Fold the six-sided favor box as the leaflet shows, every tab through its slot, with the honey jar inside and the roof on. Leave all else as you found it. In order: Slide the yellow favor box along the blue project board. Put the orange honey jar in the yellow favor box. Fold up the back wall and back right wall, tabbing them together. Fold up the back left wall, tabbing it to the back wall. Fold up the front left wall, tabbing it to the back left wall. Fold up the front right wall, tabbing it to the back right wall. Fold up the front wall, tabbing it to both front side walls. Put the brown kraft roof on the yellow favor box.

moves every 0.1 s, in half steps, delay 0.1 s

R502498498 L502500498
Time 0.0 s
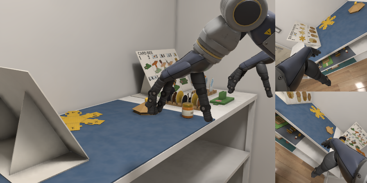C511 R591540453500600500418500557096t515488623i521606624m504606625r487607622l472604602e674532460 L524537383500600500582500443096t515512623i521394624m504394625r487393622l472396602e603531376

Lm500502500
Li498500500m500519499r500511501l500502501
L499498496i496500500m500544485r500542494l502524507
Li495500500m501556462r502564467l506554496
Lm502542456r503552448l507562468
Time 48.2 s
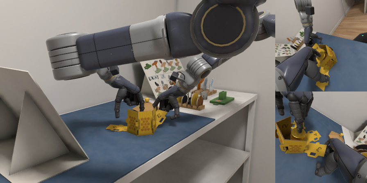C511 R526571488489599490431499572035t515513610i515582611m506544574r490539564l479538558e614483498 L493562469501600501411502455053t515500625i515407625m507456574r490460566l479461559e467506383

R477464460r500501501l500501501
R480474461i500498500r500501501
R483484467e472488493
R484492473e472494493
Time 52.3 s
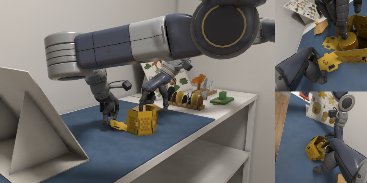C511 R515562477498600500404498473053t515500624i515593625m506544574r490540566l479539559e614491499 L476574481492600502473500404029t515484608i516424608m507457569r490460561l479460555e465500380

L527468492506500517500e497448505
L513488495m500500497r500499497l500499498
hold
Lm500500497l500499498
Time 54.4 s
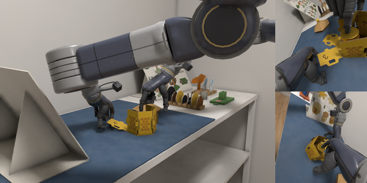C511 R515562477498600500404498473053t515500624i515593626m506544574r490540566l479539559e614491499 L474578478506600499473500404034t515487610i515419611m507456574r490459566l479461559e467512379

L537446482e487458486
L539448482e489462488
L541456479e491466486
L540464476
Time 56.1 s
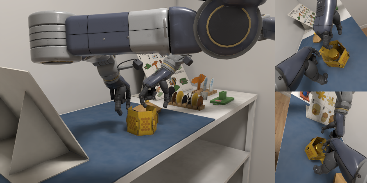C511 R517554479500600500404500473038t515510618i515582616m506544574r490540566l479539559e618485498 L487559470505600499473500404050t515497622i515406626m507456574r490459566l479461559e463496370

R531498583t500501497i500499499e533526503 L535472481501512506500t502502501
R502540591498502500500t500505498i500496498m500500499r500500499l500500499e495550503 L546482476501514506500
R464562583500502500500t500502496i500500498m500500501r499500500l501500500 L547494478501514504500t499501500
R428572558500504500500t500500498i500500498 L539510480500514502500
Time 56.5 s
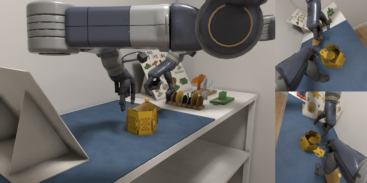C511 R519555496499600500403499474033t515513612i515580613m506544573r490540565l479539559e618494499 L494554466501600499465500406053t517500624i515407625m507456574r490459566l479461559e463493368

R409570533m500500501r500500501l500500501 L531522481502512502500
R411568514502502500500 L518530486
R425564505e407540466 L507532493e501510506
R457556501 L504528497
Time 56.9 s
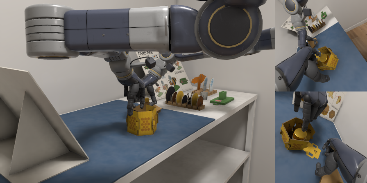C511 R501571503500600499403500476034t515512611i515581611m506544574r490540566l478539560e597505494 L499559464500600500459500409053t515500624i515407625m507456574r490459566l479461559e463495368

R485548499502502502500 L504524499
R500538498t500500499 L504514499
R502528498
R500516500
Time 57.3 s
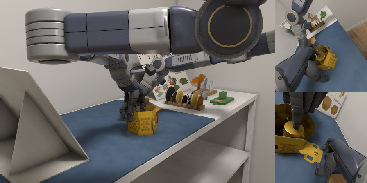C511 R497581503500600500403500477034t515513610i515581611m506544574r490540566l478539560e594511491 L499562464500600502459502409053t515500624i515406625m507456574r490459566l479461559e463497367

hold
Rt499501501
hold
R502508500t500505497i500496497
hold
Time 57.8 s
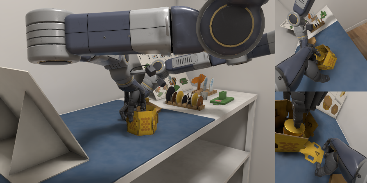C511 R497581503500600500403500477034t516512610i516580611m506544574r490540566l478539560e593511491 L499562464501600502459502409054t515500624i515406625m507456574r490459566l479461559e463497367

R504508499t501505497i501495497 Li501502500
Rt501504499i501496499
Rt500501500i500499500 Li500502501
Rt500503499i500496499m500500498r500500498l501500498 L502506498
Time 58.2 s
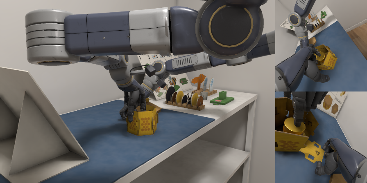C511 R497582503500600500403500477028t516517607i516577608m506544574r490540566l478539560e594511491 L499562464501600502459502409054t515500624i515406625m507456574r490459566l479461559e463497367

R502500498t500506499i501493498m500500497r500500497
R502490498m500500497l501500497
R503478495502500500500m500500497r500500497
R504460489511500502500m500500497r500500497l501500497 Li500502500
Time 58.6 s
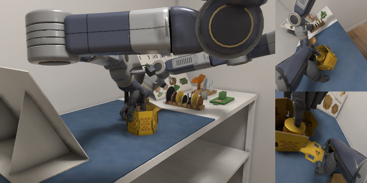C511 R497580503500600500403500477028t516517607i516577608m506544571r490540564l479539557e595510492 L499562464501600502459502409053t515500624i515406626m507456574r490459566l479461559e463497367

R504448481519500504500m500500497r500500497e520446518
R508446470524500505500e520432518
R509454465524500505500m500500497r500500497l500500498e517436513
R507474476513500503500e511462506
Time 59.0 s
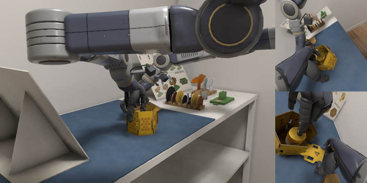C511 R498570499497599515403500477028t515517607i516577608m506544568r490540560l480539555e600496495 L500562464501600502459502409053t515500624i515407625m507456574r490459566l479461559e463497367

R504492491504500501500e498486500
Rm500500497r500501498l500501498 Li501503500
hold
hold
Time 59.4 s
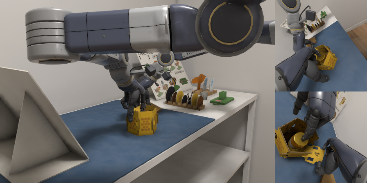C511 R499568497496598519403500477028t515517607i516577608m506544566r491540558l479540553e600494495 L499562464501600502459502409053t515500624i515406625m507456574r490459566l479461559e463497368

Rm500501498r499501499l500501499
Rt501503499i501496499m500501500r500501500
Rt501500500i500499500m500500501r500500501l500500501
R498502511491500498500t500498500i500502500r500499501l500499501
R493508534476500495500t499497502i499503503 Li501504501
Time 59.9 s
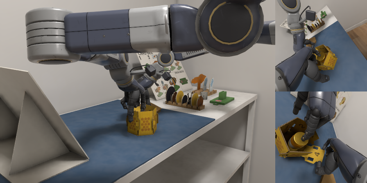C511 R498568498497599516403501477029t516517607i516577608m506544564r491541558l478541552e599496495 L499562464501600502459502409054t515500624i515406625m507456574r490459566l479461559e463497368

R490514551464500493500t498495504i499504504m500499501r500500501
R495532548470500494500t499497503i499502503m500499505r500500503l500500502
R504548538485500497500m500500506r500499504l501499505 Li500504501
R513548514496500499500t501500500m500500506
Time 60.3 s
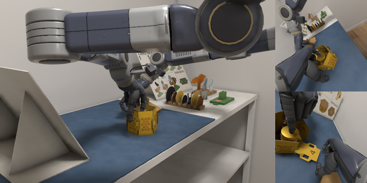C511 R497575507501600496403500477034t514513611i515581611m506543568r490540560l478540554e592508490 L499562464501600502459502409053t515500624i515406625m507456574r490459566l479461559e463497368

R520534488498500500500m500500505r500500502l500500503 Li500504501
R521500471m500500504r500500502l500500502e530496516
R519466465r500500502l500500502e535470523
R519448463r500500502
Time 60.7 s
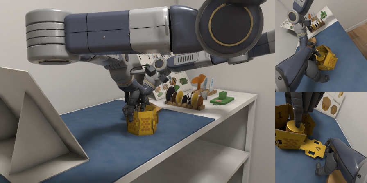C511 R501576502501600495403500477034t515513610i515581611m506543574r490539563l479539558e598508493 L500562464501600502459502409053t515500624i515407626m507456574r490459566l479461559e463497367

R517446462r500500502
R518454460l500500501
R524460458r500501501
R525472462
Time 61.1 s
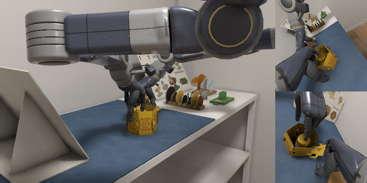C511 R505566494501600496403500477034t515513610i515582611m506543574r490540565l479539559e605500497 L499562464501600502459502409053t515500624i515407626m507456574r490459566l479461559e463497367

R522482467e522480506
R516490470e513486503
R511494475e509490502
R507498484e504496501
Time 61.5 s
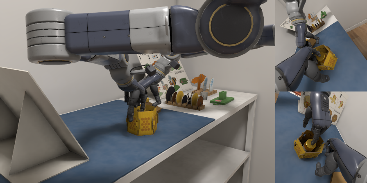C511 R508564488501600496403500477034t515513610i515581611m506543574r490540565l478539560e609496498 L500562464501600502459502409053t515500624i515407626m507456574r490459566l479461559e463497367

Re500500500
hold
Ri501498500
R502500498t500502497i501496496r500500501 Lt500497500i500504500
R499496525504506501500t501505496i501494496 L501496496t500493496i500509492
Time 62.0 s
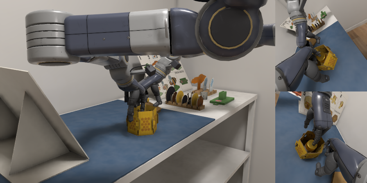C511 R509564487501600495403500477034t515513610i515581611m506543574r490540565l478539560e609496498 L499562464501600502459502409053t515500624i515407626m507456574r490459566l479461559e463498367

R496490560511518502500 L499478496t500489489i500511487
R500486588515536501500t501505498i501496499e500466500 L496454489496496501500t500490491i500507493e499468494
R507488596515554501500t500501500i500499500e493442497 L489438474498490500500t500494498i500501503m500500499r500500498l500500499e496452472
R511490596516566499500t500503499i500496499m500500499r500500498l500500499 L473450446500480502500t500499495i500501496m499500500r500501500l500500501
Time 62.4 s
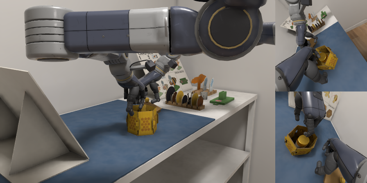C511 R508562502501600503400501497025t516518606i516575607m506543574r490540566l478539560e609488498 L498556462500600500461500408036t515488615i515418616m507456574r490459566l479461559e462491364

R513492591516568497500t500501500i500499500m500500501r499500500l501500500 L459474419500472500500t500500498i500502497l501500500
R508488590516568497500t500502499i500497499m500500499r500500499l500500499 L450488406500466500500t500497498i501505496m500500498r500500499l501500499e515476393
R508490590515568495500t500499500i500500501m500500501r500500501l500500501 L448496405500464500500t500501498i500499499m501500500r500499500l501500500e524478397
R509500582513560493500t500502500i500497500m500500499r500500499l500500499e446498485 L448500406498466500500t500499499i500501499e532480396
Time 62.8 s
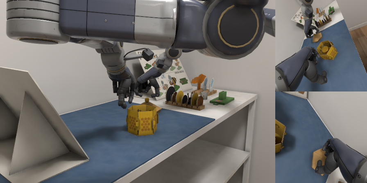C511 R511560523507599512411501546022t516520606i517573607m506543574r490540566l479539559e601477494 L489550445500600501482500402032t515486614i515421615m506456573r490460565l479461559e466485342

R508510568511548494500t500500501i500501501m500500501r500500501l500500501e455526491 L451498408498466500500t499503498i499497497m500500501r500500501l500500501e539482402
R508516541507530496500i500501500 L469500437498478500500t499500500i500500499e530490437
L491498477500492500500t500501499i500499498
Lt500500498
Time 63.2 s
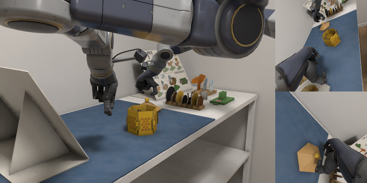C511 R512561535514598514428500570022t516521607i517573608m506543574r490540566l478539560e595480493 L480550430500600500501500400034t515487612i515420612m506456574r490460566l479461559e472483327

hold
hold
hold
R502498498
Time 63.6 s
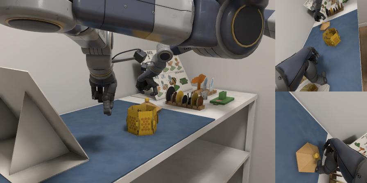C511 R512562535514598515429499570023t516520607i517573608m506543575r490540566l478539560e595480493 L480550430500600500502500400034t515487610i515419611m506456574r490460566l479461560e472483327

R502498498
hold
R504500497
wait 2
R502516500
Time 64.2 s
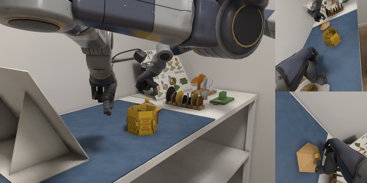C511 R512562535514598515429499570023t516520607i517573608m506543575r490540566l478539560e595480493 L480550429500600500502500400034t515487610i515419611m506456574r490460566l479461560e472483327

R502532500
R502536500
R504526499
R504514497500502500500
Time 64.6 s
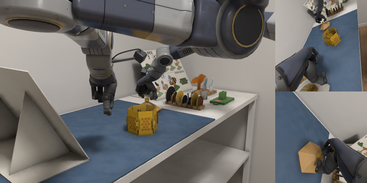C511 R512568535514598515429500570023t516520607i517573608m506543575r490540566l478539560e594485493 L480550430500600500502500400034t515487610i515419611m506456574r490460566l479461560e472483327

hold
hold
R504500499
hold
hold
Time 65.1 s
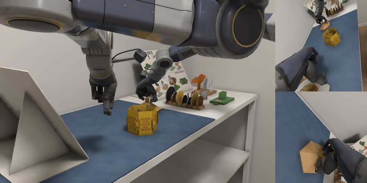C511 R512569535515598515429500571023t516520607i517573608m506543575r490540566l478539560e593485493 L480550429500600500502500400034t515487610i515419611m506456574r490460566l479461560e472483327

R504498501
hold
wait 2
Rt501509499i501492500
Rt501513499i501488500
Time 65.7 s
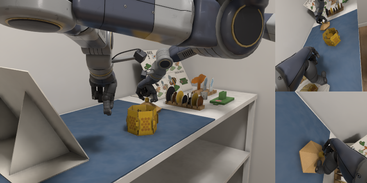C511 R512569535515598515429500571021t516522607i517572608m506543575r490540566l478539560e594485493 L480550429500600500502500400034t515487610i515419611m506456574r490460566l479461560e472483327

Ri501488500
Rt501506500i501495500
Rt500498501i500500499
R502500500t500495499i501497498m500500498r500500498l501500499
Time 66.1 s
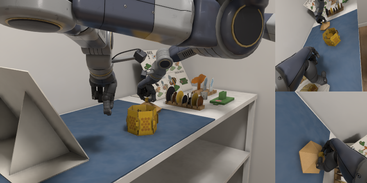C511 R512569535515598515429500571007t517531607i518563608m506543575r490540566l478539560e594485493 L480550429500600500502500400034t515487610i515419611m506456574r490460566l479461560e472483327

Rt500499497i501493496m500500497r500500497l501500497
Rt500503497i501491496m500500497
R502492500i501494497m500500497r500500497l501500497
R504482499t501507498i502492498m500500497r500500497l501500497
